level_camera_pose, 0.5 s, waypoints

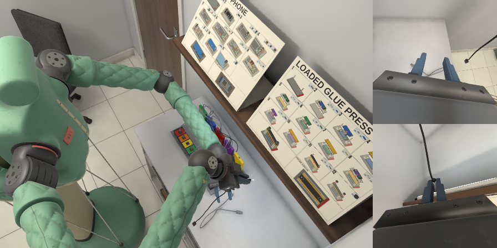R 172 1013 425, 70 71 5, -8 1 100, 8. L 130 1375 487, 15 71 -69, -98 0 -21, 42. Base. Camera 1625, -2 84 54, 100 3 0
R543753356570571505492501600008 L533844372515571431402500479042 B500500500

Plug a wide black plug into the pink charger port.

R545740355584550518479500598000 L533844371515571431402501479042
